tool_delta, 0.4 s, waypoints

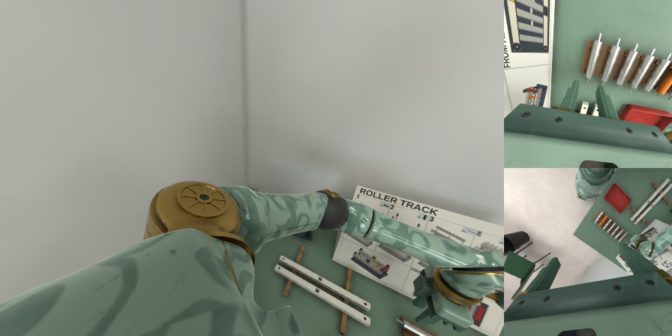R 362 87 -140, 0 100 0, -31 0 95, 110. L 437 545 174, 0 100 -1, -52 -1 -86, 32. Base. Head 72 32. Camera 1443, 0 53 85, 100 0 0

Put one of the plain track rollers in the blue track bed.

R500500500500500500500 L534509542500501501500 B500500500 E500500
